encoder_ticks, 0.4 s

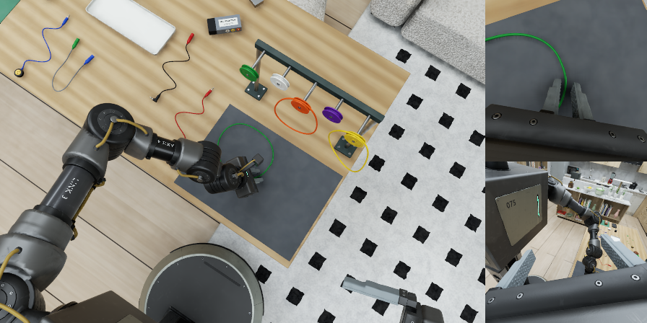R joints 65 57 -20 128 -56 52 -108, 342 -182 583, -27 92 -29, 86 36 36, 110. L joints 65 22 -109 89 -28 -33 -78, 542 69 20, 40 -31 -86, -61 -79 0, 19. Torso joints 870. Camera 367 4 1166, 16 11 -98, 54 -84 0
2793,2698,1818,3504,1415,2644,817,110,2782,2295,812,3059,1724,1668,1155,19,870

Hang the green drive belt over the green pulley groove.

2794,2698,1816,3502,1413,2645,814,110,2774,2291,808,3043,1738,1673,1144,19,870
